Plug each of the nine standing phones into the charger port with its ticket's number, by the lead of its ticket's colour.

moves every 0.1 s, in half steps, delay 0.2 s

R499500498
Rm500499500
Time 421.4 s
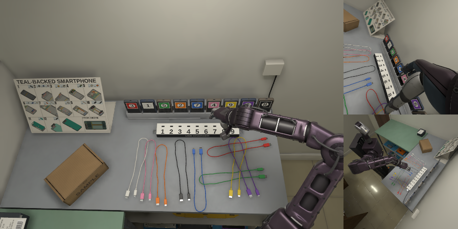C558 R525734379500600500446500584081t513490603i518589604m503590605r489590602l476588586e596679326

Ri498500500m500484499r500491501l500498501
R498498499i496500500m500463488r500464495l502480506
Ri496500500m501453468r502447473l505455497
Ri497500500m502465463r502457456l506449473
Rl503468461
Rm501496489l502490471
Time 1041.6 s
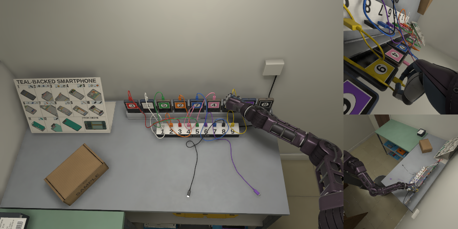C558 R545767434502528596400505501003t517528591i515549592m505538552r492537547l482535543e619748351

Rt498492500i499508499m500499504r500498503l500500502
Rt498495499m500499505r500499503l501498506
Ri499503499m500498507r500498506
Rt499500500m500499506r500500504l500499502
Rt499501500m500500505r500500502l500499502
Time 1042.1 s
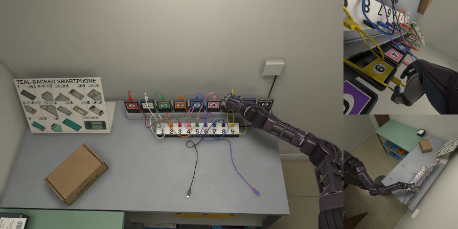C558 R545767434502528596400505501014t516521591i514557592m505537555r492535549l482534544e619748351

Rr500500502l500499502
Rl501499502
R499502498
Rr500500501l500500501
Rr500500501
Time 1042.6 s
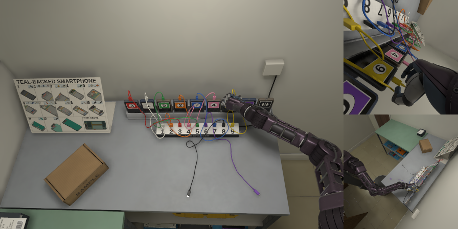C558 R545767434502528596400505501013t514521591i514558591m505537562r492534554l482532549e619748351

hold
Rr500499501
hold
R499494490t500503499i500497499
R499486475t501512495i502488495m500500498r500500498l501501499
R499478450495498497500t501505498i501495498m500499500r500500499l501501500
R499472421484494495500t501513495i502488495m500500498r500501498l500501499
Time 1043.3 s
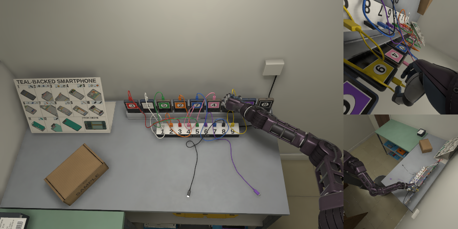C558 R545767433502528596400505501011t514523590i514556591m505537562r492533555l482532550e619749351

R497472401470490490500t500494503i499505503m500500502r500500501l500500501e538470501
R498480390455488484500t499493503e525478501
R501496389446484481500m500500502e510498497
R510514388441482478500e503516491
R518532390441480478500e507516489
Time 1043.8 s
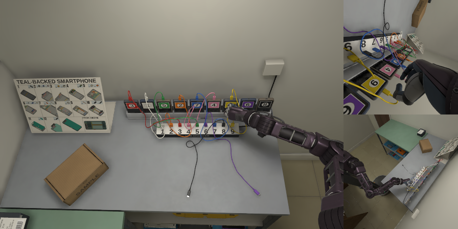C558 R545762413499549587401512493007t515526590i515553591m505536562r492534555l482533550e627745350

R528546393441480478500
R532554394442482480500e524490495
R535556395440482481500e524484497
R535556395440482481500
R535556395439482479500e516488497
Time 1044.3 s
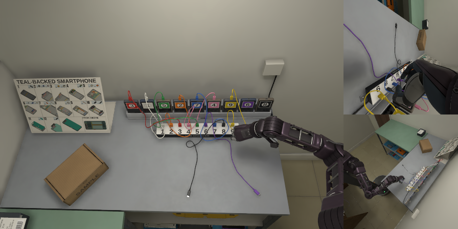C558 R550772386499584555407519470009t514524590i515555591m505536563r492534555l482533550e630747348

R535558395439482479500e513480502
R535558395439482479500
R535558395439482479500e503490503
R534558393439482479500e497492505
R533560402444484480500
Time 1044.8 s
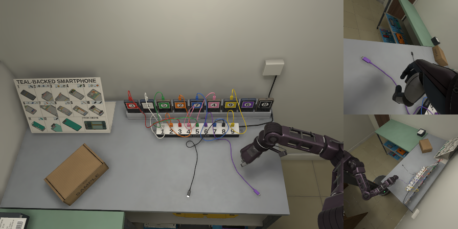C558 R558785362508599514415514450009t514524590i515555591m505536563r492534555l482533550e635743347

R526562413451486484500e485508505
R518562436465490488500e481504508
R510556465481494493500e483504507
R505540488
hold
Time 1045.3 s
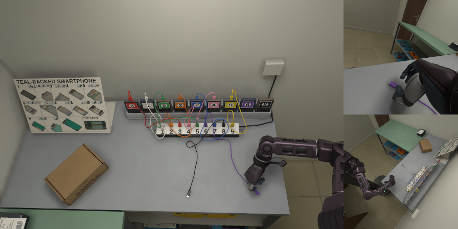C558 R566801338524593473424501435009t514524590i515555591m505536563r492534555l482533550e633743348

R499504498
hold
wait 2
R494508494500502500500
R491518490498504499500
R491526492
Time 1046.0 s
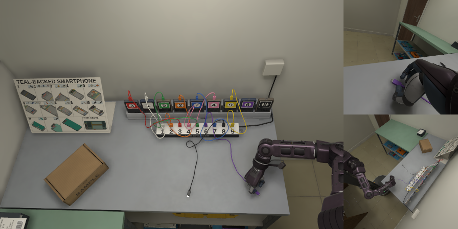C558 R567805338524593472424500435009t514524590i515555591m505536563r492534555l482533550e632744348

R494526495500502500500
R497524497
R499520496
hold
R499510498
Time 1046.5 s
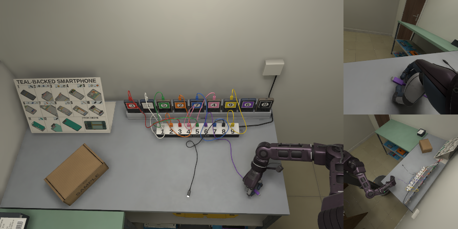C558 R565810337524593471423500436009t515524590i515555591m505536563r492534555l482533550e630747347

hold
Rt499499502i499501502
Ri499502502
Rt499504501i500497501
Ri500496501
hold
Rt499503501i500496501
Ri500496501
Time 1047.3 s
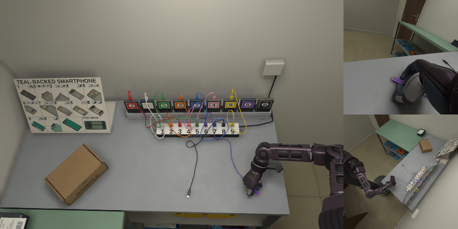C558 R565810337524593471423500436006t515526589i515553591m505536563r492534555l482533550e630748347

Rt499497501
Rt499501499i500498499m500500499
Rt500505498i501495498m500500497r500500498l500500498
Rt500509496i502493496
Rt500508497i501493497m500500497r500500497l501500498
R501504498t500509497i501492497m500500497l501500498
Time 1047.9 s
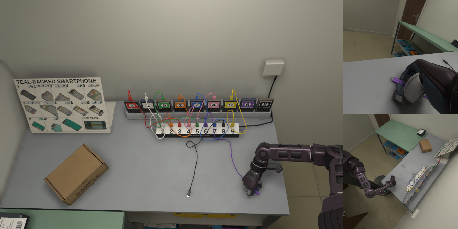C558 R565811337523593471423500436003t516527589i515549590m505536561r492534555l482533550e630748347

R501498498r500500498
R501488498
R501478498t500509496i502491496m500500497r500500498l500500498
R499470498t500508497i501492496r500500498
R499470498t499505499i500495498r500500498l500500498
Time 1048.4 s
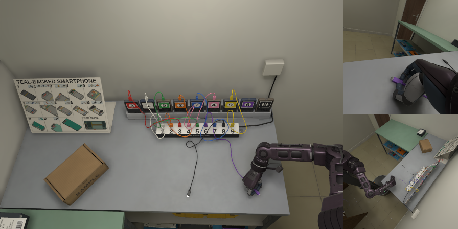C558 R565810337524593471423500436002t516528590i515549591m505537557r492533552l483533547e630748347

R499476498t500504499i500496498m500501498r500501498
Rl500501499
R499496496
Rr499501499l500501499
hold
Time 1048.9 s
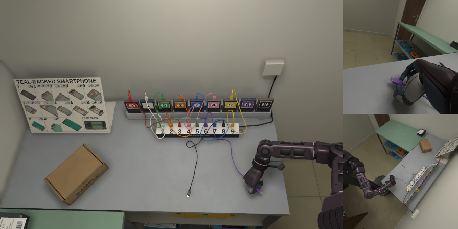C558 R566804337524593471423500436003t515528590i515549592m505537554r492534549l482533544e632745348

R498498501500502500500
R492488509505504503500
R485476519512506507500
R474472537523510514500
R465472555534516521500
R462474572544522526500e517520480
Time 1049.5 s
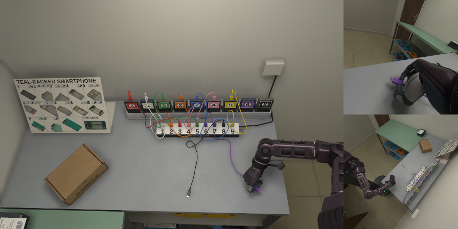C558 R564802338522594473421501438003t515528590i515549591m505538553r491535548l482534543e632744348

R461472583549524529500e516540470
R466466592551524528500t501505498i501495498r500501499l500501500e511544469
R471456595552524528500t501506497i501494497e505544469
R480446598554526527500t501507497i501493496e506534473
R490440597554526525500t501508496i501492495l500500499
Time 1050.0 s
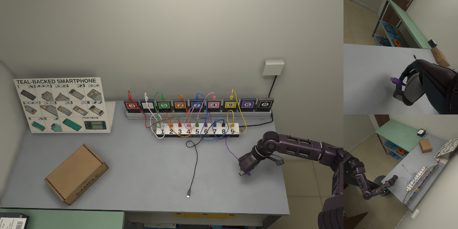C558 R555795357500600505412502453003t515528590i515549592m505538553r491535548l482535543e636749344

R502434596555526523500t501509496i502491495
R510426593555526521500t501510496m500500499
R521418590556526520500
R533414588558526518500
R545414585557528516500
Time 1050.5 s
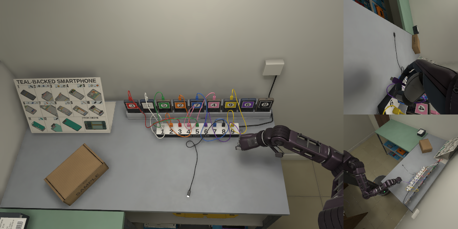C558 R553780383486586549404500473003t516528590i516549591m505538553r491536547l481535543e638754339

R548420588554528513500
R535448606549524510500
R520480626542520506500
R506504630532516503500
R500510617523514501500
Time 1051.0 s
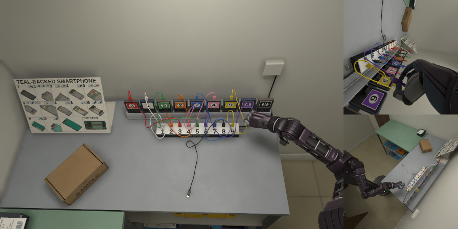C558 R564760407492554584400495494002t516528590i516549592m505538552r491536547l481535542e640757335

R500510588515508502500
R498510555508504500500
R499506525
Rt501506497i500493496
Rt501503498i500495497
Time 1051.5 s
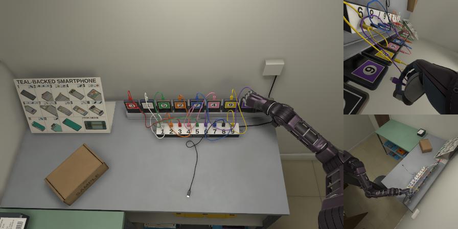C558 R565762433500537593400494502002t516528590i516549592m505538552r491536547l481535542e631754342

Ri500496498
Rm500500501l501500501
hold
hold
R495500497
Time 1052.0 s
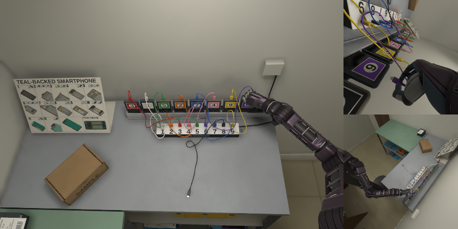C558 R565762434500537593400494503003t516528590i515549591m505538553r491536547l482535543e631754343

hold
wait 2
R499500496501498498500
R499502498503498495500
R498504499505498490500
R498506499507498488500
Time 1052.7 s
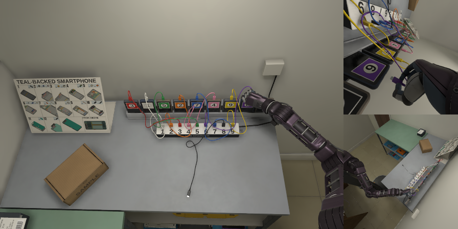C558 R565762434500537593400494502003t516528590i515549591m505538553r491536547l482535543e631754343

R497512497
R499516496
R499512496502500499500
hold
hold
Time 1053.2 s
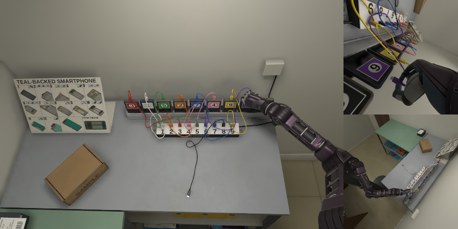C558 R565764434501534594400501501003t516528590i515549591m505538553r491536547l482535543e631754343

hold
hold
hold
R499498498
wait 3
R498498499
R498500499499498498500
R498502499
R497504497
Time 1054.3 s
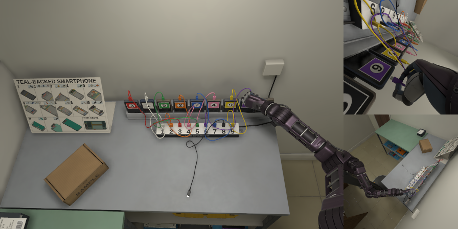C558 R565765434501533594400501501003t516528590i515549591m505538553r491536547l482535543e631754343

R497504497
R498504499
hold
Rt500505499i501495498
R499502498t500506498i501494497
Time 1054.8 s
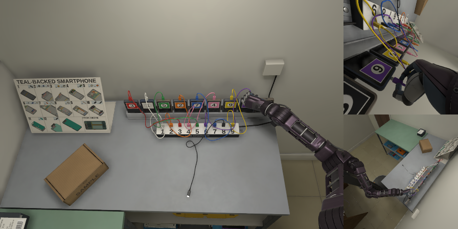C558 R565766434500533594400501500003t516528590i515549591m505538553r491536547l482535543e631753343

Rt501507498
Rt501508497i501492496
Rt502509496m500500499
Rt502510495i502491495
Rt502513493i503488492m500501500
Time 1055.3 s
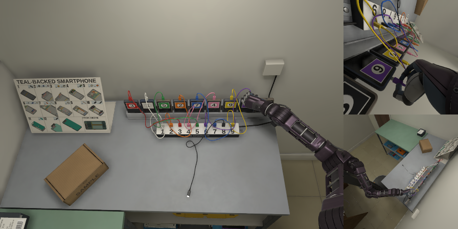C558 R565766434500534594400502500003t515528590i515549591m505538553r491536547l482535543e631753343

Rt503522485i505480484m500500501r500500501
R499500498501500502500t505530476i508474475
R499504498500500506500
R501506498499502511500t505530475i508473474r500500499
R502510499499502511500i508472473m500500499
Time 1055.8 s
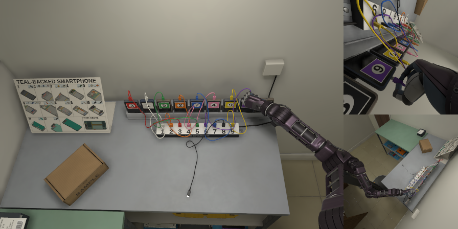C558 R565766434500534594400501500003t516528590i515549591m505538553r491536548l482535543e631753343

R502514499500500508500t504529474l500500499
R500514500499500504500
R498514499499500502500
hold
R496510501
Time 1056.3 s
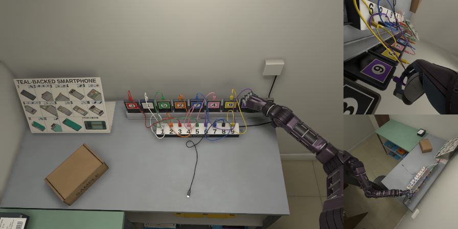C558 R566766434498533594400493500001t516531590i515551592m505538553r492536547l482535543e632755342

Rt505527476i508469472r500501500
hold
Rt506525478
R496502495500496500500
R496500493500488500500
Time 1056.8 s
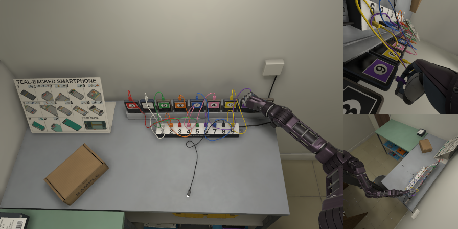C558 R566768434498533594400493500000t514534589i515551591m505538553r492536547l482535543e631755342

R495498491499480498500
R495500491499478498500
R498502492500484500500
R498504492500492500500
hold
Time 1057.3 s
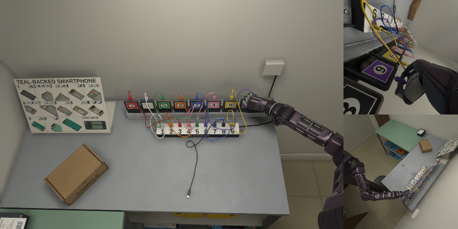C558 R565767434487533593401494488000t514533589i515551591m505538553r492536547l482535543e637742346

hold
hold
hold
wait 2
R499502496e497510497
R503502503499502498500e488562481
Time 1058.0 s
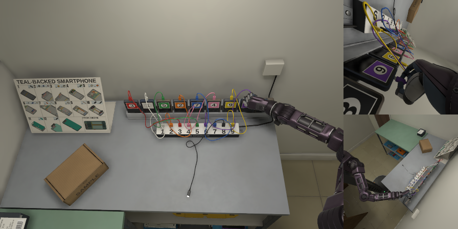C558 R565767434485533593401493487000t514534589i515551591m505538553r492536547l482535543e637736348

R501506498499496498500t507525479i509469472e468612464
R498510492500496500500e469600466
R495510489500502500500e480550481
R496510493499502498500e494512495
R496510495498496499500e498504499
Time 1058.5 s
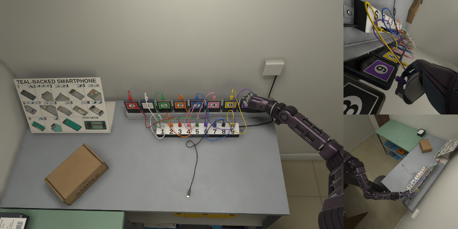C558 R565768434484533593401493486000t514534589i515552591m505538553r492536547l482535543e634751344

Re498502501
R499508496
hold
hold
R499510496500504500500
